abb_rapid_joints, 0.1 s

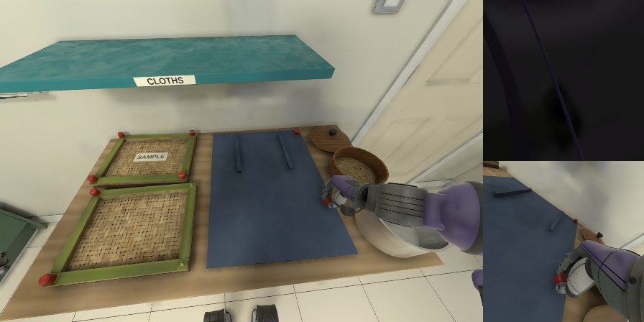R joints 56 87 -72 134 18 -51 81, 366 -309 38, 0 0 -100, 100 -9 0, 13, tips 14 32 124, 24 60 126, 6 60 125, -10 40 62. L joints -19 38 70 97 113 -100 -78, 200 484 138, 23 -26 -94, -62 71 -34, 92, tips 15 7 125, 21 -100 126, 4 -100 125, -12 -101 122. Torso joints 455. Base. Head -5 50. Camera 153 -7 516, 64 -6 -77, -9 -100 0
T_ROB_R: MoveAbsJ [56.0,87.2,-72.0,133.6,17.7,-50.9,81.0], vmax, fine, tool0;
T_ROB_R: g_MoveTo 13.5;
T_ROB_R: Set_thumb [13.7,31.6,124.2];
T_ROB_R: Set_index [24.4,59.8,126.2];
T_ROB_R: Set_middle [6.2,60.4,125.0];
T_ROB_R: Set_ring [-10.1,40.2,61.7];
T_ROB_L: MoveAbsJ [-18.9,38.4,69.6,96.7,113.2,-99.7,-78.0], vmax, fine, tool0;
T_ROB_L: g_MoveTo 92.0;
T_ROB_L: Set_thumb [14.9,6.8,124.6];
T_ROB_L: Set_index [21.2,-99.9,125.6];
T_ROB_L: Set_middle [4.0,-100.3,125.2];
T_ROB_L: Set_ring [-12.4,-100.9,121.6];
Set_torso [454.6];
Set_base [0.0,0.0,0.0];
Set_head [-4.9,49.9];

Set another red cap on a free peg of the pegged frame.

T_ROB_R: MoveAbsJ [57.4,89.3,-70.3,135.9,21.6,-51.7,79.0], vmax, fine, tool0;
T_ROB_R: g_MoveTo 0.6;
T_ROB_R: Set_thumb [16.8,43.4,121.1];
T_ROB_R: Set_index [22.5,51.6,123.8];
T_ROB_R: Set_middle [6.1,54.4,123.0];
T_ROB_R: Set_ring [-10.1,40.2,58.7];
T_ROB_L: g_MoveTo 92.2;
T_ROB_L: Set_thumb [14.8,6.9,124.6];
T_ROB_L: Set_index [21.5,-99.8,125.6];
T_ROB_L: Set_middle [4.0,-101.2,125.3];
T_ROB_L: Set_ring [-12.5,-100.7,121.6];
Set_base [0.1,0.1,0.0];
Set_head [-4.8,49.9];
